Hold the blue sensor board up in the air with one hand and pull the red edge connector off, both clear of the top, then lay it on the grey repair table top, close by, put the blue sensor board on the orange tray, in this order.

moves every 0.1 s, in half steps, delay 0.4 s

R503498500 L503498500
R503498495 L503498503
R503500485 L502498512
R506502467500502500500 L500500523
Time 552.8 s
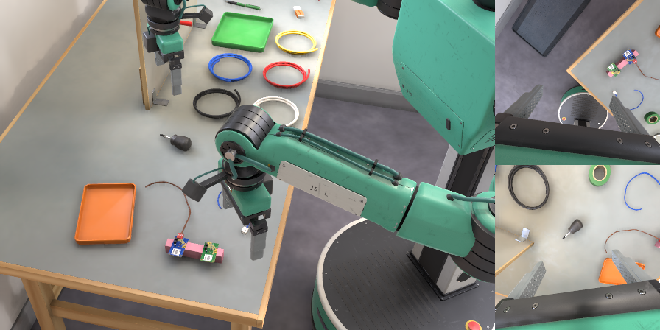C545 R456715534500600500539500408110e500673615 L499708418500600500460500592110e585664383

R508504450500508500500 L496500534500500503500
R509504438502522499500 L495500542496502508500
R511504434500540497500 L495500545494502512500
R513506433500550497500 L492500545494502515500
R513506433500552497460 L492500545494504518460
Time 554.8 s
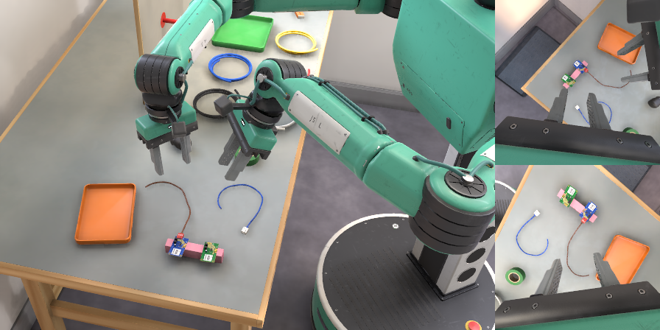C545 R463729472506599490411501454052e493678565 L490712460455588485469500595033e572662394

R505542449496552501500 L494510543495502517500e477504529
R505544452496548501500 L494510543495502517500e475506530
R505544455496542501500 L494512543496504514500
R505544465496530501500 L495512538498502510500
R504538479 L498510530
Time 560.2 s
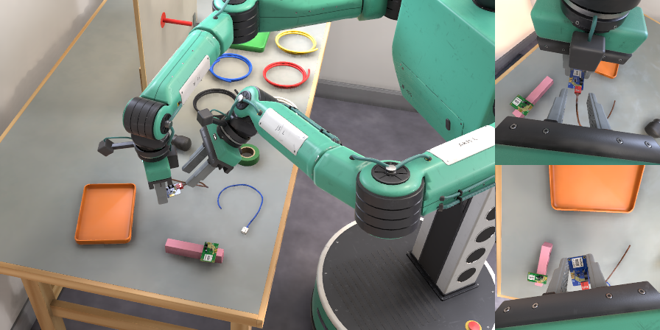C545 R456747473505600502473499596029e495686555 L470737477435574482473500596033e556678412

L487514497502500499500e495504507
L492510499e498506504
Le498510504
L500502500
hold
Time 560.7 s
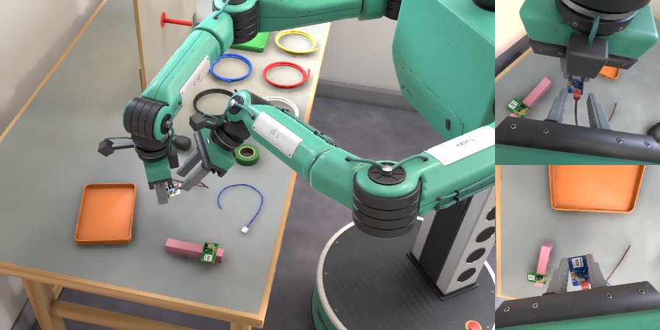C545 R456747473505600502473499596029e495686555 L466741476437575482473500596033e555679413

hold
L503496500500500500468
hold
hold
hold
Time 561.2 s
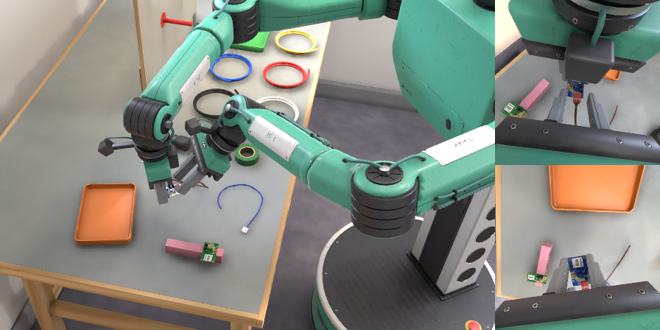C545 R456747473505600502473499596029e495686555 L465742476437576483473500596033e555680414

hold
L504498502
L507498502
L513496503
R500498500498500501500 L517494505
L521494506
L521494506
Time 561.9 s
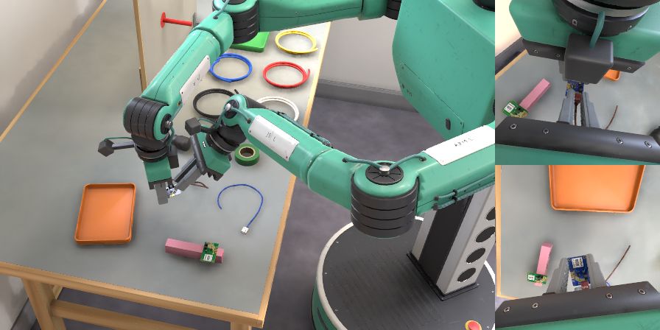C545 R456747473505600502473499596029e495686555 L465742476437576483473500596011e555680414

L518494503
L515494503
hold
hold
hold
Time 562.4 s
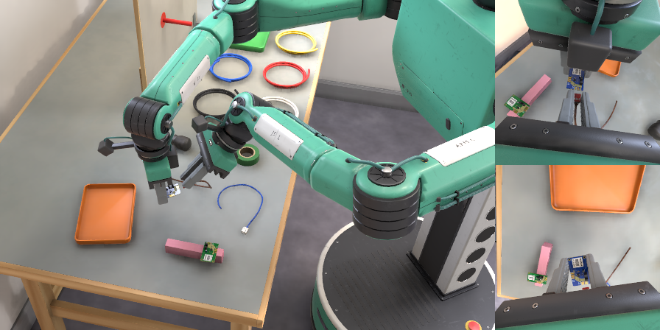C545 R456747473505600502473500596029e495686556 L469741477437576483473500596012e556680412

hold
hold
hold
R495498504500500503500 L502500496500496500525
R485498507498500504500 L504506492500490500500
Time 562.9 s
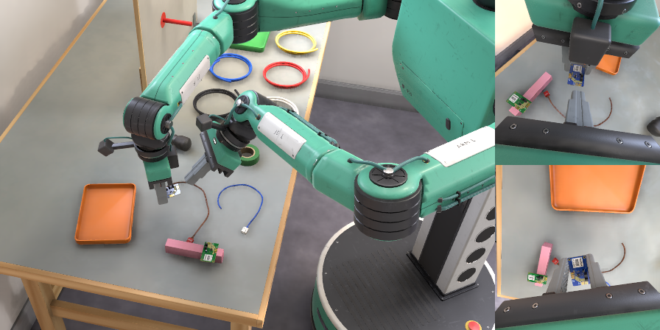C545 R456747473505600502473500596029e495686556 L470741477437576483473500596000e556679412

R472500513498500507500 L503512485500480500500
R458502518498500510500 L504516479498472501500
R452502521498500510500 L506518475500468503500
R451500522496500511500 L506522475501466502500
R451500519497500513500 L506524475500466500500e487518526
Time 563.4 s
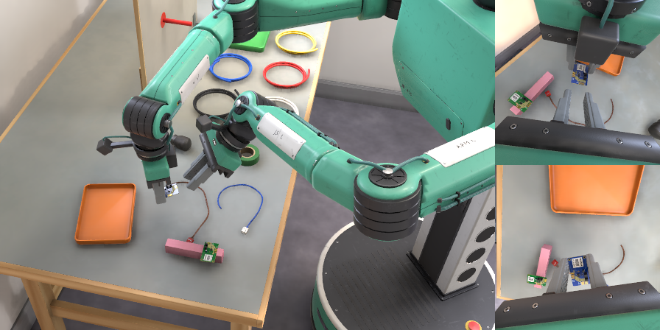C545 R453747474503600501473500596029e495686556 L470742476438576479468500595025e556681413

R451502519497500513500 L506522479498468501500e487512526
R449504520497500513500 L508524481498468501500
R451506522497500513500 L506526479500466500500
R451508519496500514500 L506526482500466500500
R454516519494500512500 L509528485498466501500
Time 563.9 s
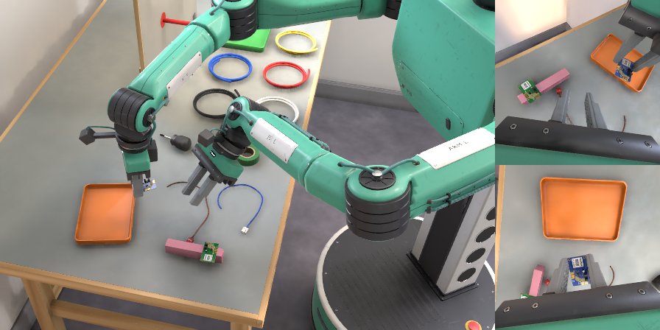C545 R439748479493600499473499596029e494686558 L471748469447575461440499580025e553685418

R461524516496500511500 L508528491498468501500
R469530512499500511500 L507526492498468501500
R482532507499500508500 L506522495500472500500
R495530504 L505516496500480500500
R501520502 L506512498500486500500e495508519
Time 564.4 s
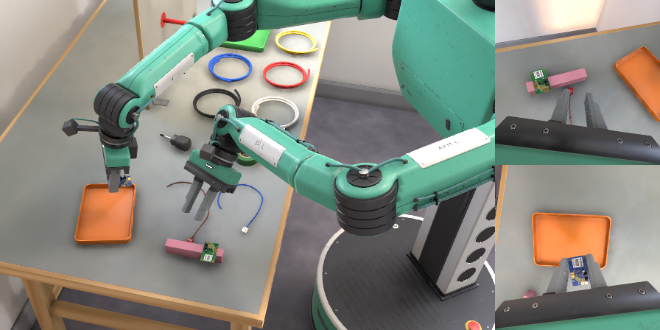C545 R425752485482598495473500596029e494688560 L473756465462575446418499557025e551693425

R503510500 L506506498500492500500
R504504499 L503500500500496500500
R504500499
hold
hold
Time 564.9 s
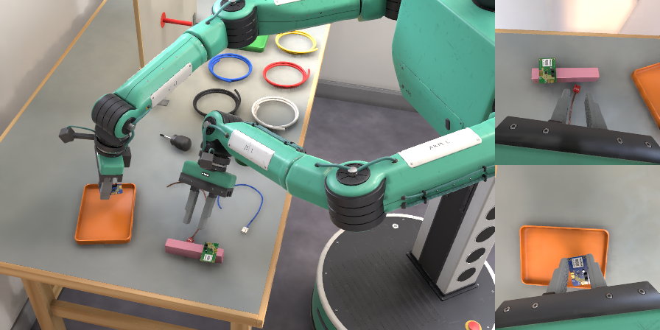C545 R421760486478597494473500596029e495692559 L473762463474575439408500539025e549697431

hold
hold
R504496499 L503498497
hold
R504496499
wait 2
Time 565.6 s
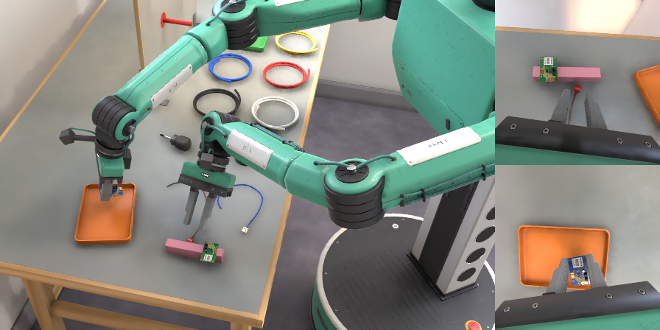C545 R421761486478597494473500596029e495692559 L473762464474575438408500538025e549697432

L499504493
L496512488
L493520482498502501500
L492522481
L496518483
L498512488
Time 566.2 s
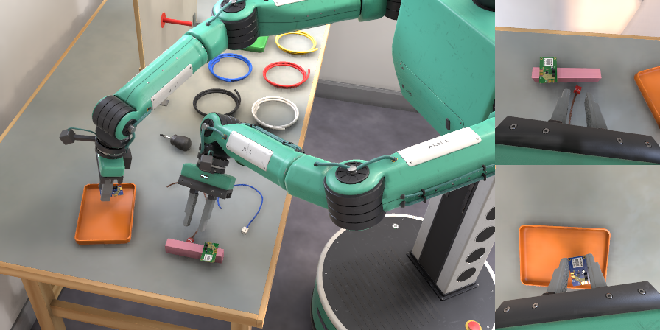C545 R422760486478597494473500596029e495692559 L473763462474575438408500538025e549698431

L499506493
L499502496
hold
hold
L503498500500500500475
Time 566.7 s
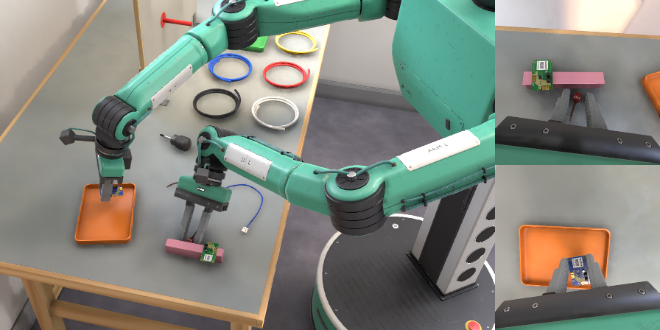C545 R422761486478597494473500596029e495692559 L471768458474574438408500539025e550700431

hold
hold
hold
L504494502
L510480512
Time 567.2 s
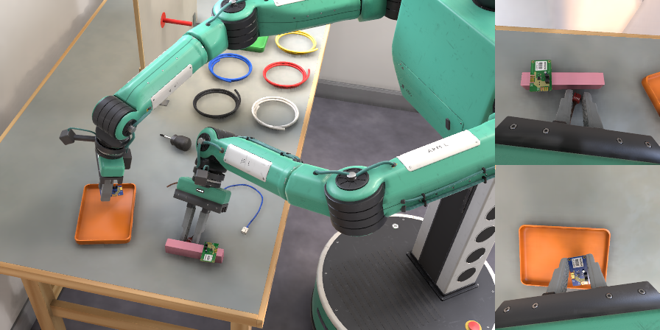C545 R422761486478597494473500596029e495692559 L471769458474574438408500539012e550700431

L514466524
L514464527
L512470524e495484509
L508482514
hold
hold
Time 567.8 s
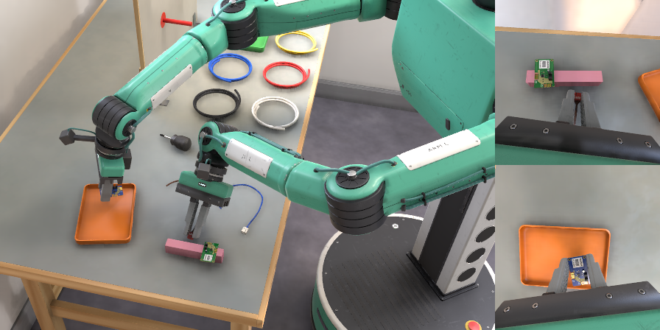C545 R422761486478597494473500596029e495692559 L472764462473574438408500539012e549698431

hold
L508500509
L511506520498500501500
L513516526496500501500
L513526526496500501500
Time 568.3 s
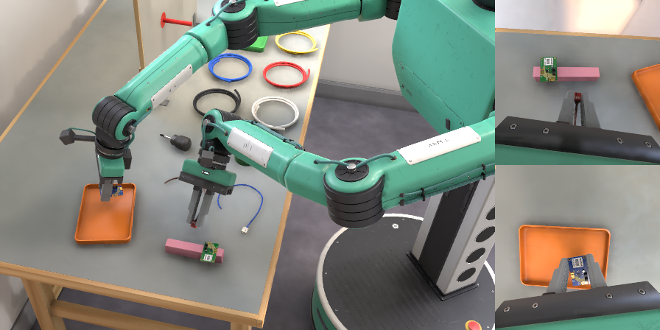C545 R422761486478597494473500596029e495692559 L473761464474574438408500539012e549696432

L511528517
L507522505
L503512500
L503506500500500500519
hold
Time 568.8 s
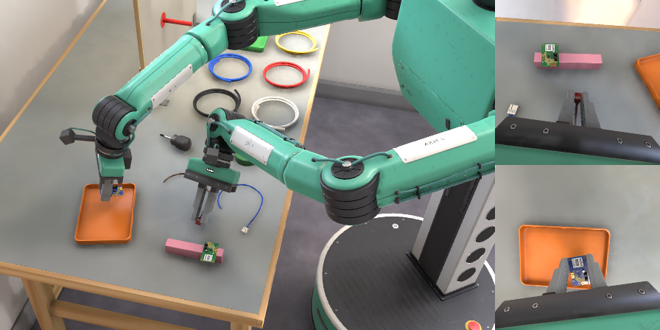C545 R421761486478597494473500596029e495692559 L476766470473572436408500539012e548700437

hold
hold
hold
hold
R503508500 L505484503
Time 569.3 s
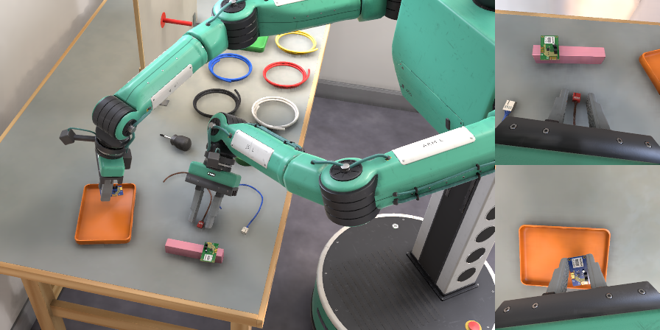C545 R422761486478597494473500596029e495692559 L476769470473572436408500539031e548702437

R503520500 L509466511500500500540e496478501
R504528499 L511442520500500500540
R504528499500502500500 L514424527498500501540
R504524499 L514426527500500500540
R504516499 L512438521500500500529
R503506500 L508456514
R503500500500500500517 L506474508e497484505
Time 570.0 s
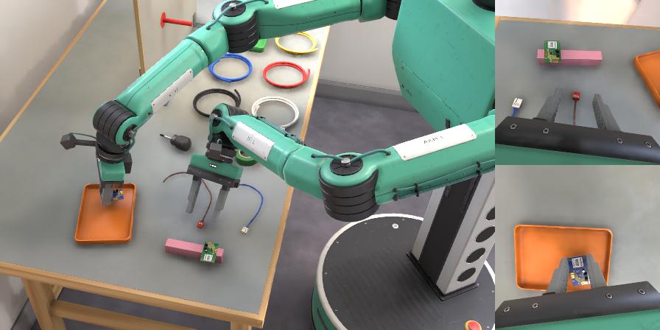C545 R421766486478597494473500596029e496695557 L477759474473572436408500539073e547695437

R503498500 L505488503
hold
hold
R503494500
R503482500
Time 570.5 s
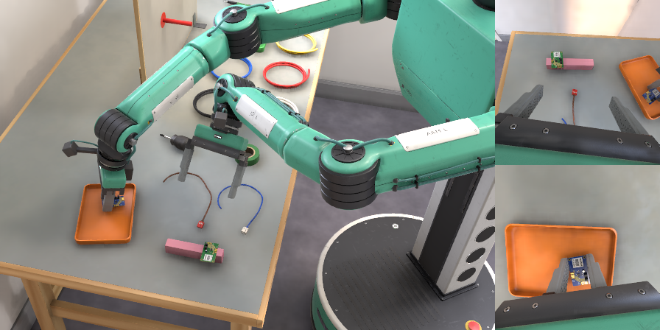C545 R422769486478597494474500597043e496697556 L480747478473572436408500539110e546690438

R504466502500500500540
R504440502500500500540
R504422499500500500540
R504422499501500502540
R504434499501500502523
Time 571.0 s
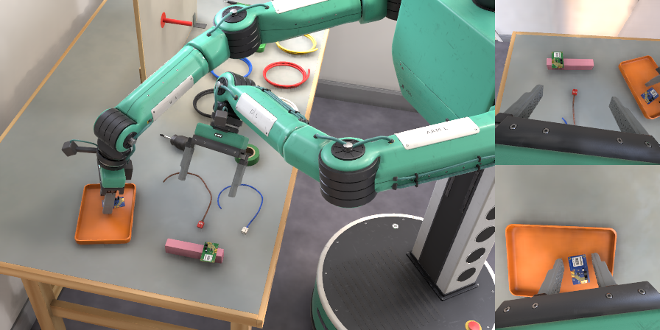C545 R421767486478597494474500597046e496695557 L480747478473572436408500539110e546690438

R503454500
R503472500 L502498499
R503486500
R504494499
hold
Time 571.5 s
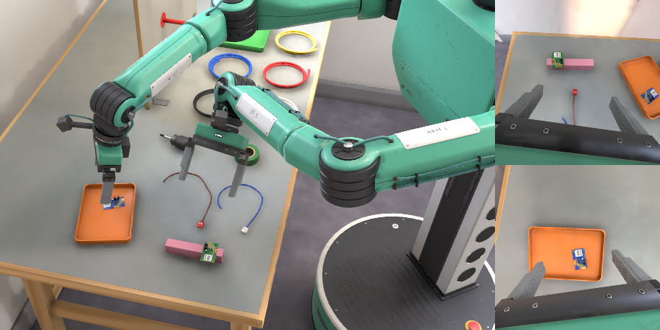C545 R422749486477597494474499597110e494686561 L480747478473572436408500539110e546690438

hold
hold
hold
hold
hold
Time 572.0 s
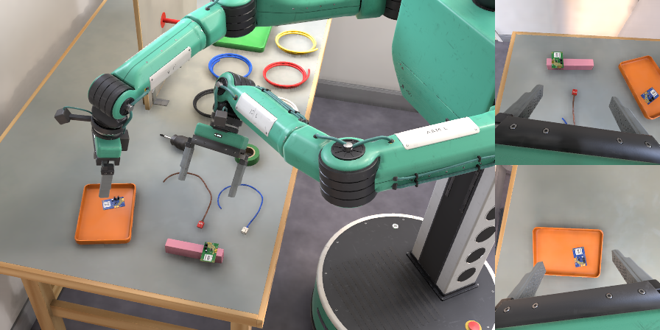C545 R422747486477597494474499597110e494685561 L479747478473572436408500539110e546690438

hold
hold
hold
hold
hold
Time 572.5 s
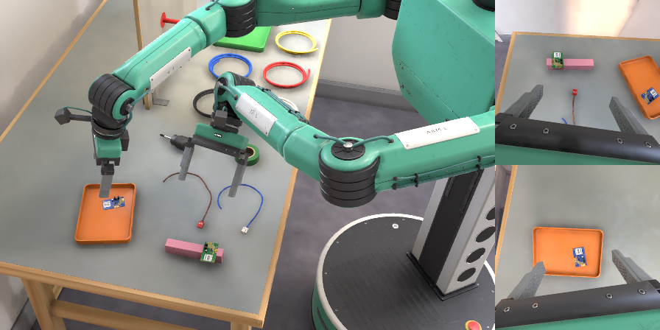C545 R422747486477597494474499597110e494685561 L479747478473572436408500539110e546690438

done
